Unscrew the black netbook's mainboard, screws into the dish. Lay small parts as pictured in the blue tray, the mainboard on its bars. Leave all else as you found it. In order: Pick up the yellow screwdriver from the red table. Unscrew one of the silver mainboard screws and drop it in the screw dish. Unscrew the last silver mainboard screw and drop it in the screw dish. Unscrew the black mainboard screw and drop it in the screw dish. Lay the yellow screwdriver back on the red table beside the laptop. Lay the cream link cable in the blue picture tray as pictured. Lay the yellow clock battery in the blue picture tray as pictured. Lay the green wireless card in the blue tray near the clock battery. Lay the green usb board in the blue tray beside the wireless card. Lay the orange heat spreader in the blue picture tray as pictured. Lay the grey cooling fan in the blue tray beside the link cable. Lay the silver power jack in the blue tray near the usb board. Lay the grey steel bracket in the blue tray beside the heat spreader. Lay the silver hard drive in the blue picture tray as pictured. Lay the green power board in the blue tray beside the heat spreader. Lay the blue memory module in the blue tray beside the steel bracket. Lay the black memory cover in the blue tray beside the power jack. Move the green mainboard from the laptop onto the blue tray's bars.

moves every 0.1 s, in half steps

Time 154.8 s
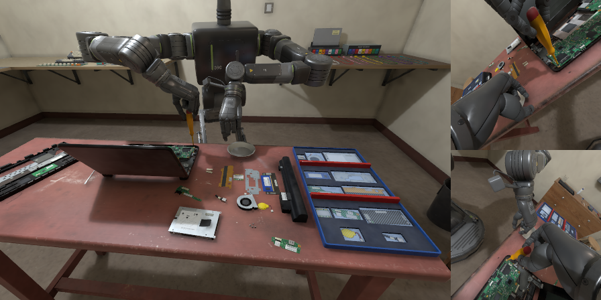C533 R470564406500599511598498520008t516530624i516560626m507545563r490543556l478541551e390516444 L499589415500600500518500598009t515470625i515436626m506457575r490460566l479461560e583540448

R508502506500384500500e593506429
R508502509500384500500e598496435
R507500510500384500500e598488447
R502500511501384501500e593490456
R501502510501384501500e587476467
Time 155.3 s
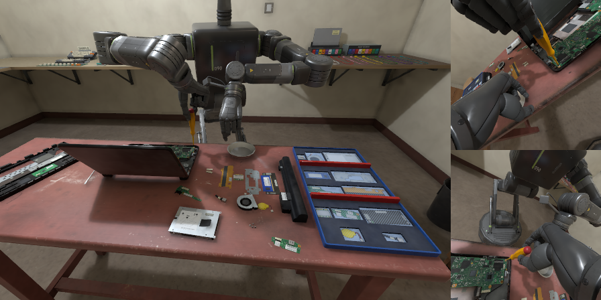C533 R471564407491599506536497593008t516530624i516560626m507545563r490543556l478541551e413515430 L499589415500600500518500598009t515470625i515436626m506457575r490460566l479461560e583540447

R501502510501384501500e580450480
R500500508499386501500e575420493
R497500508500420503500e548438502
R497500506501464501500e527472499
hold
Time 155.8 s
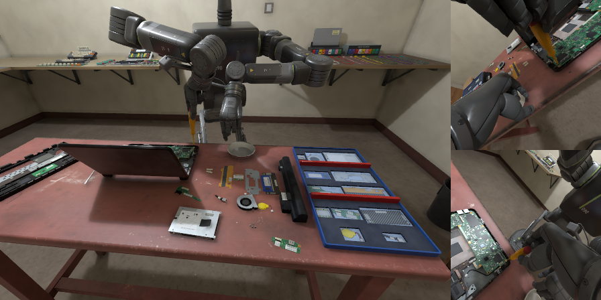C533 R471564409489599498462497593008t516530624i516560626m507545563r490543556l478541551e427502428 L499589415500600500518500598009t515470625i515436626m506457575r490460566l479461560e583540448

hold
R500500500
hold
hold
hold
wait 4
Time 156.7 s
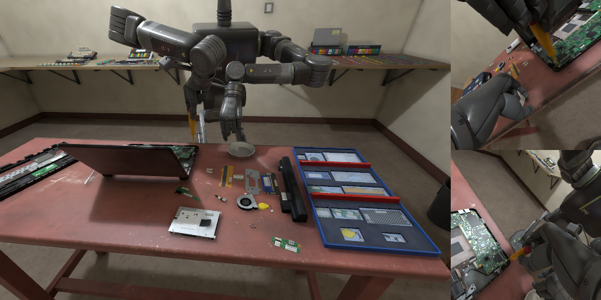C533 R470564408489599498462497592008t516530624i516560626m507545563r490543556l478541551e427502428 L499589415500600500518500598009t515470625i515436626m506457575r490460566l479461560e583540447

hold
hold
hold
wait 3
R500494503
R501488501500508500500e506484503
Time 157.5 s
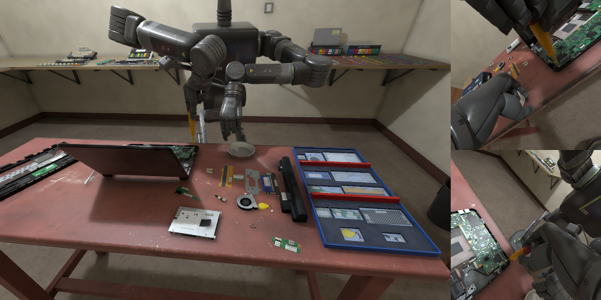C533 R470564408489599499462497593008t516530624i516560626m507545563r490543556l478541551e427502428 L499589415500600500518500598009t515470625i515436626m506457575r490460566l479461560e583540447

R501490499500544500500e493478510
R503492497499586501500e469502507
R500496494499610501500e443514512
R497500494500614500500
R499498493499614499500
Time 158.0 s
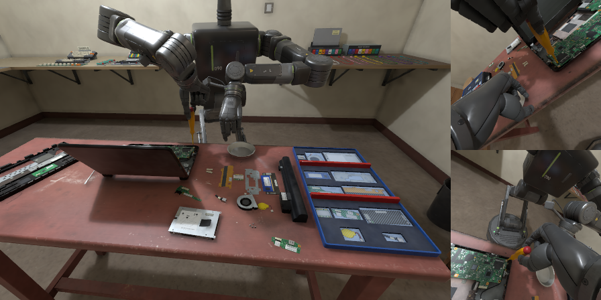C533 R470563407490599507539498592008t516530624i516560626m507545563r490543556l478541551e418502430 L499589415500600500518500598009t515470625i515436626m506457575r490460566l479461560e583540448

R499496496499614499500e400526539
R497496497500614500500
R494498497501614499500e403506561 Le500500500
R496496498499614499500
R494496500497612500500
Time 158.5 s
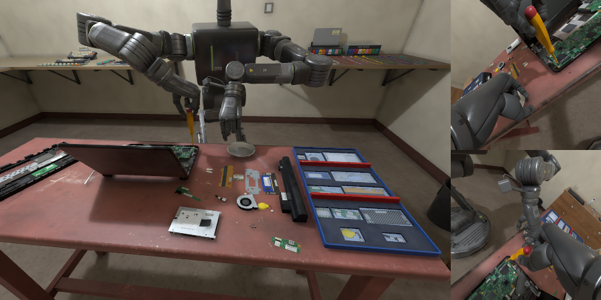C533 R470563406500599512599498516008t516530624i516560626m507545563r490543556l478541551e393504444 L499589415500600500518500598009t515470625i515436626m506457575r490460566l479461560e583540447

R494498503499604499500
R494498503499596499500
R497498503500586500500
R498496504500576500500
R500496506500568500500
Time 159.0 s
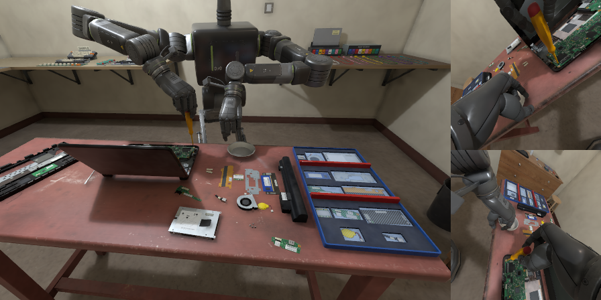C533 R468563406508599508582498443008t516530624i516560626m507545563r490543556l478541551e382499458 L499589415500600500518500598009t515470625i515436626m506457575r490460566l479461560e584540448

R500496506500566500500e497478517
R498498504500566500500e493504507
R498500504500568500500e495524494
R497498503500570500500e505528482
R498496504499582501500t500510497i501491498e518528464
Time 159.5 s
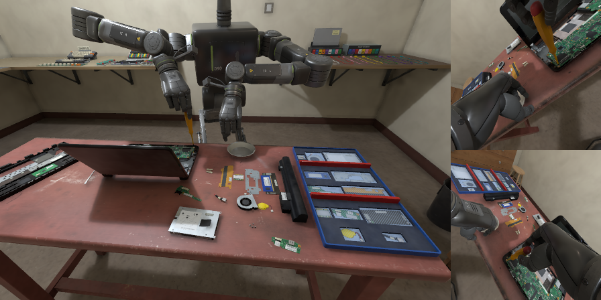C533 R468563406511599502535498407008t516530624i516560626m507545563r490543556l478541551e381500459 L499589415500600500518500598009t515470625i515436626m506457575r490460566l479461560e583540447

R500496506499596501500e540518443
R503496509500608500500
R503496509500614500500
R504496510500614503500e614456423
R504500510500616503500e620458432
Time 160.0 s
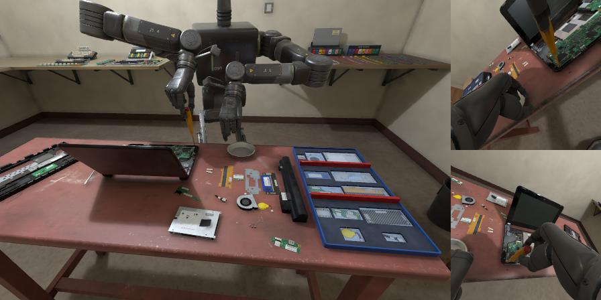C533 R468563408509599492445498417007t515531624i515561626m507545563r490543556l478541551e399497442 L499589415500600500518500598009t515470625i515436626m506457575r490460566l479461560e583540447

R505498509500614503500e616466446
R505498509501614501500e616454466
R507498507501586501500e592454485
R504494504500546503500e551470496
hold
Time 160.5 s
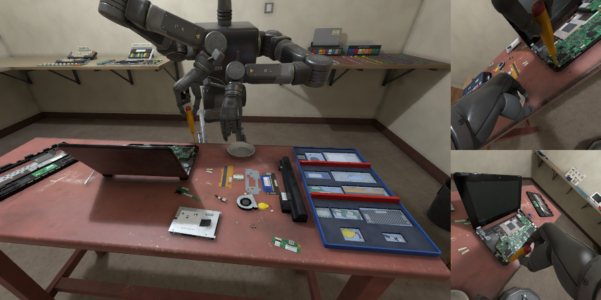C533 R468563409500599488404497472007t515531624i515561626m507545563r490543556l478541551e422488435 L499589415500600500518500598009t515470625i515436626m506457575r490460566l479461560e583540447

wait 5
R501498501
hold
hold
hold
R501500501498500504500
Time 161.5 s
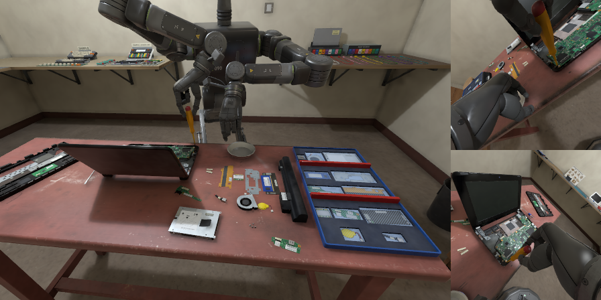C533 R468563409500599488404497472007t515531624i515561626m507545563r490543556l478541551e422488434 L499589415500600500518500598009t515470625i515436626m506457575r490460566l479461560e583540448

R501500499496500507500
R501500499497500506500
R501498501
hold
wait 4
R499498501
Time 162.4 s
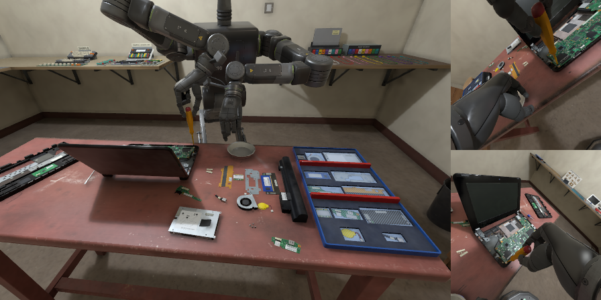C533 R468563408497599487404493472007t515531624i515561626m507545563r490543556l478541551e424488434 L499589415500600500518500598009t515470625i515436626m506457575r490460566l479461560e583540448

R497498500
R497502500
R499506501
hold
hold
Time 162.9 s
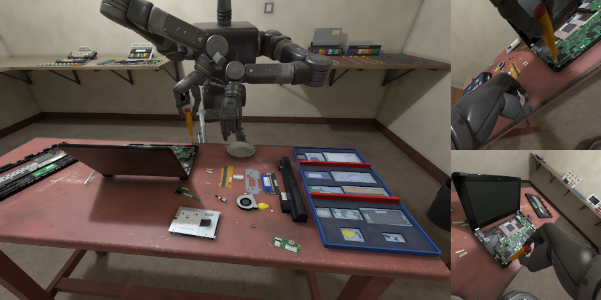C533 R468564408497599487404493472007t515531624i515561626m507545563r490543556l478541551e424488434 L499589415500600500518500598009t515470625i515436626m506457575r490460566l479461560e583540448

hold
hold
hold
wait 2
R501498501i502489496
R501494501
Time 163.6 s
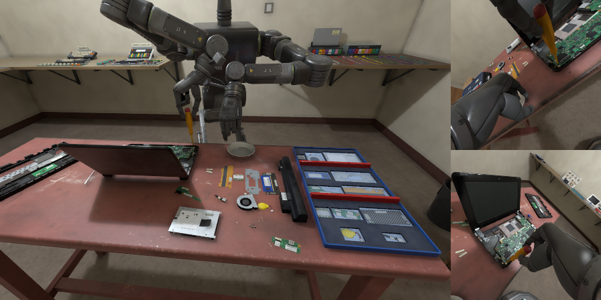C533 R468564408497599487404493472007t515530624i516561626m507545563r490543556l478541551e424488434 L499589415500600500518500598009t515470625i515436626m506457575r490460566l479461560e583540448

R503494503
hold
R501500504
R501504504
hold
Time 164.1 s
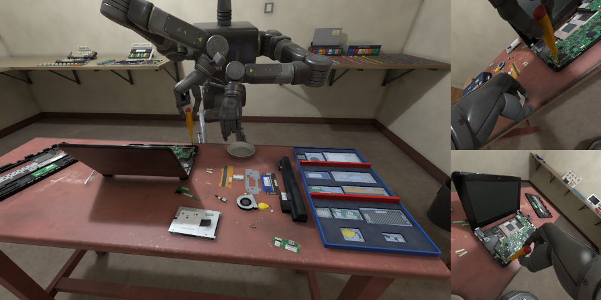C533 R468564408497599487404493472007t515530624i516561626m507545563r490543556l478541551e424488434 L499589415500600500518500598009t515470625i515436626m506457575r490460566l479461560e583540448

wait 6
R501500501
hold
hold
hold
hold
Rt502509498i501490498
hold
hold
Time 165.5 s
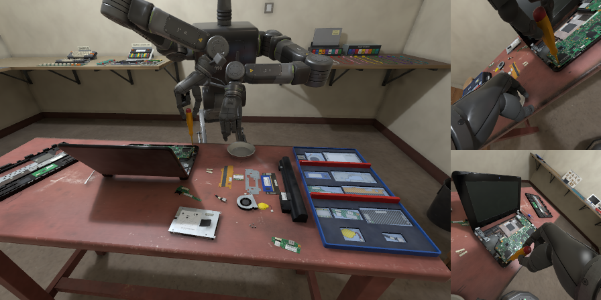C533 R468565408497599487404493472008t515530624i515560626m507545563r490543556l478541551e424488433 L499589415500600500518500598009t515470625i515436626m506457575r490460566l479461560e583540448

hold
hold
hold
hold
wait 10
R500496503
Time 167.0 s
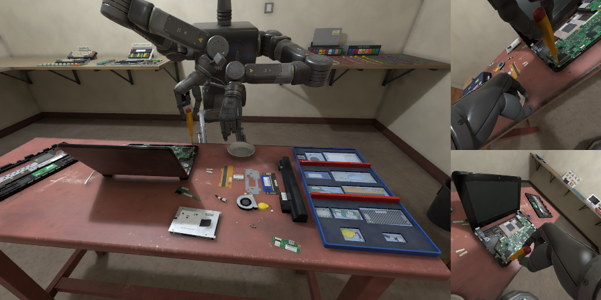C533 R468565408497599487404493472008t516530624i515560626m507545563r490543556l478541551e424488433 L499589415500600500518500598009t515470625i515436626m506457575r490460566l479461560e583540448

R500490503
hold
R501494501
R503498503
R504498504
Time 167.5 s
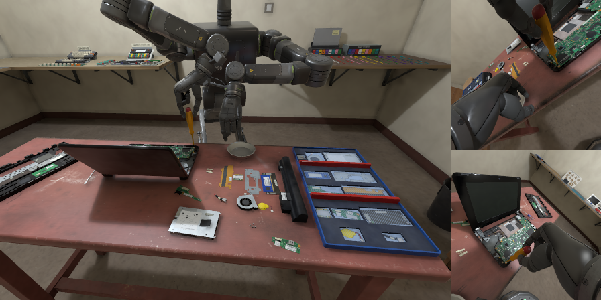C533 R468564408497599487404493472008t516530624i515560626m507545563r490543556l478541551e424488434 L499589415500600500518500598009t515470625i515436626m506457575r490460566l479461560e583540448

hold
Rt500510498i502490497
hold
hold
hold
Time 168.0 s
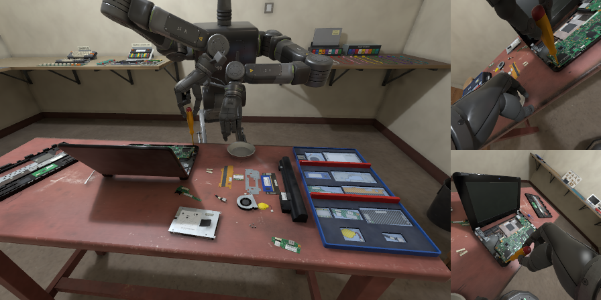C533 R468564409497599487404493472008t515530624i516560626m507545563r490543556l478541551e424488434 L499589415500600500518500598009t515470625i515436626m506457575r490460566l479461560e583540448

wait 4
R499500501
R499504501
hold
hold
hold
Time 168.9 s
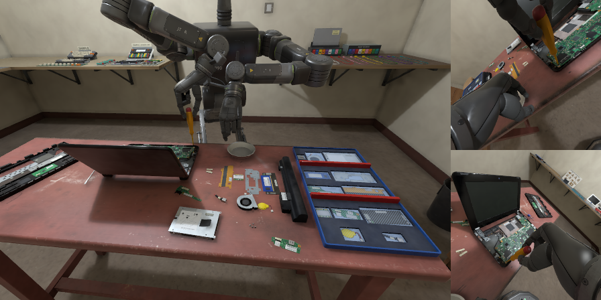C533 R468564409497599487404493472008t515530624i516560626m507545563r490543556l478541551e424488434 L499589415500600500518500598009t515470625i515436626m506457575r490460566l479461560e583540448

hold
hold
hold
hold
hold
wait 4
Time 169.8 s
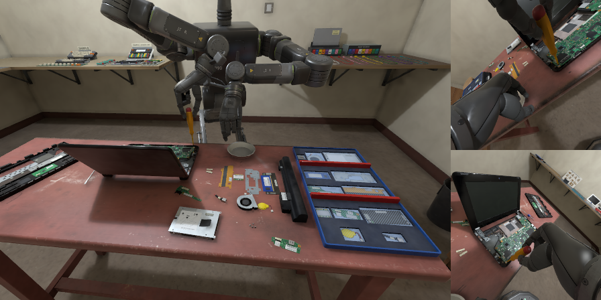C533 R468564408497599487404493472008t515530624i516560626m507545563r490543556l478541551e424488434 L499589415500600500518500598009t515470625i515436626m506457575r490460566l479461560e583540448

hold
hold
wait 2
R501496501
R501492501
hold
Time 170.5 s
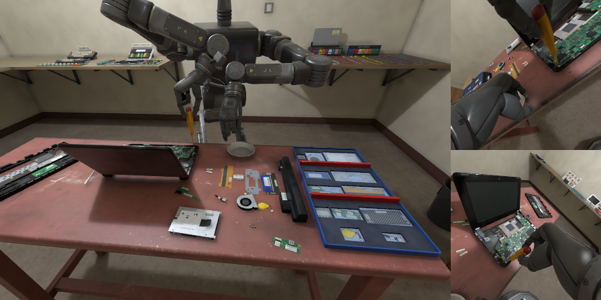C533 R468563408497599487404493472008t515530625i516560626m507545563r490543556l478541551e424488434 L499589415500600500518500598009t515470625i515436626m506457575r490460566l479461560e583540448

Rt502510498
R500500503
R500504503
hold
R501502501
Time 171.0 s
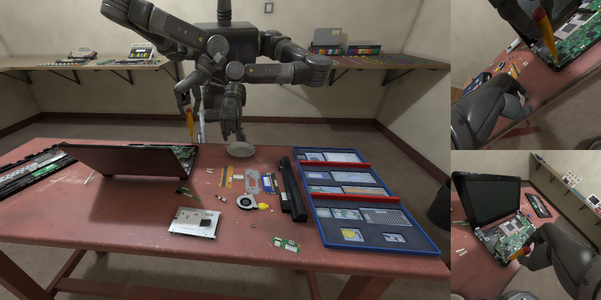C533 R468564408497599487404493472008t516530625i516560626m507545563r490543556l478541551e424488434 L499589415500600500518500598009t515470625i515436626m506457575r490460566l479461560e583540447

R501498501
hold
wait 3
R501500501
hold
hold
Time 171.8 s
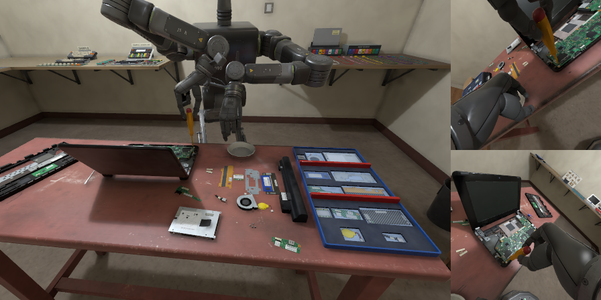C533 R468564408497599487404493472008t516530625i516560626m507545563r490543556l478541551e424489433 L499589415500600500518500598009t515470625i515436626m506457575r490460566l479461560e583540448

hold
hold
hold
hold
R500500503
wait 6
R501496501
R501492501
hold
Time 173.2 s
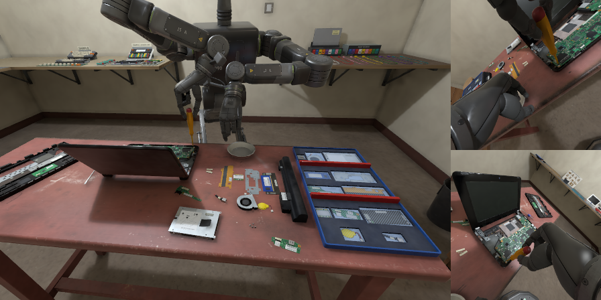C533 R468564408497599487404493472008t516530625i516560626m507545563r490543556l478541551e424488433 L499589415500600500518500598009t515470625i515436626m506457575r490460566l479461560e583540448

hold
R501496504
R503496506
hold
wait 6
R501498504
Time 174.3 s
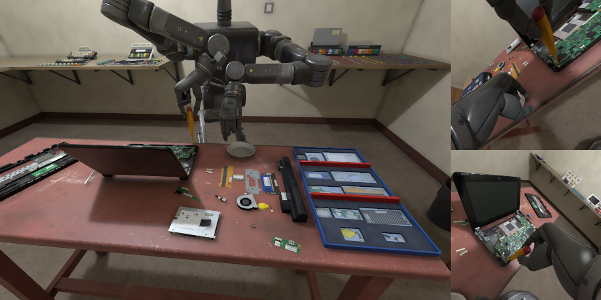C533 R469564409497599487404493472008t516530625i516560626m507545563r490543556l478541551e424488434 L499589415500600500518500598009t515470625i515436626m506457575r490460566l479461560e583540448

hold
R503500503
R503502503
R501502501
R500502503
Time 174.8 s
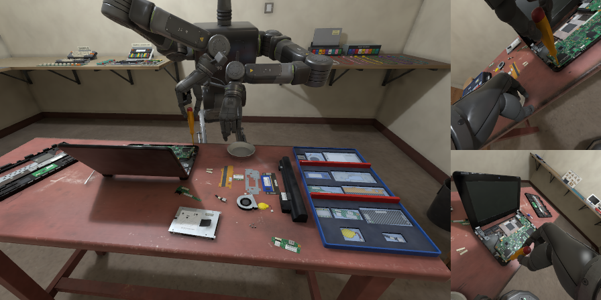C533 R469564409497599487404493472008t516530625i516560626m507545563r490543556l478541551e425488433 L499589415500600500518500598009t515470625i515436626m506457575r490460566l479461560e583540448

hold
hold
hold
hold
hold
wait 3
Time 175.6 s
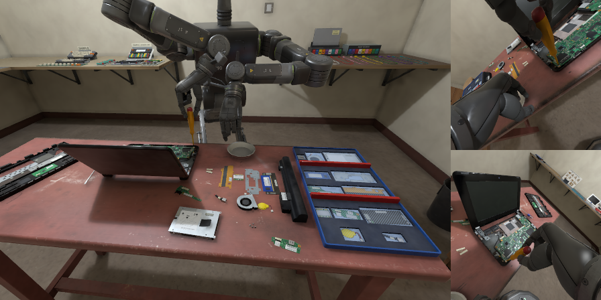C533 R469564409497599487404493472008t516530625i516560626m507545563r490543556l478541551e425488433 L499589415500600500518500598009t515470625i515436626m506457575r490460566l479461560e583540448

hold
hold
hold
hold
hold
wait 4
